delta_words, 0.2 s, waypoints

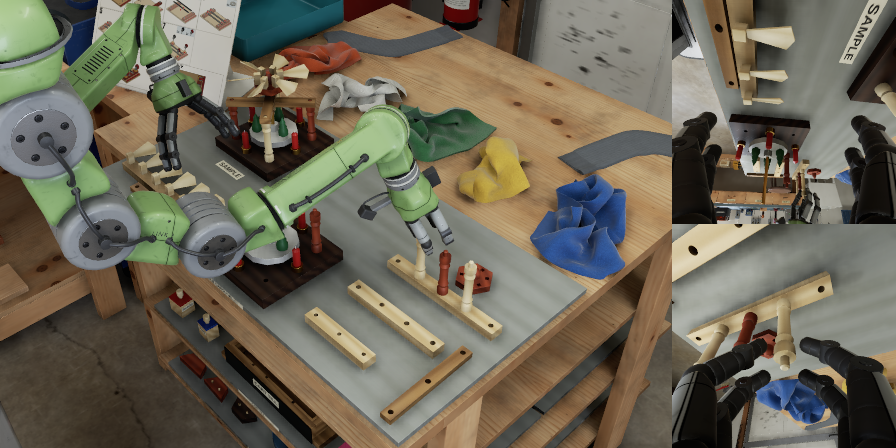R 142 901 1041, 36 93 13, -33 0 94, 31, tips 18 -23 146, 18 23 146, -18 22 146, -18 -22 146. L -287 878 1290, 37 87 -33, 67 0 74, 126, tips 18 74 147, 18 -74 147, -18 -74 147, -18 74 147. Base. Camera 1885, -2 64 77, 100 2 0

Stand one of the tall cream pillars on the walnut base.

R left 2 down 2 close 8t500504500i500496500m500496500r500505500 L right 0 tipaway 0t500500500r500500500 B501500500
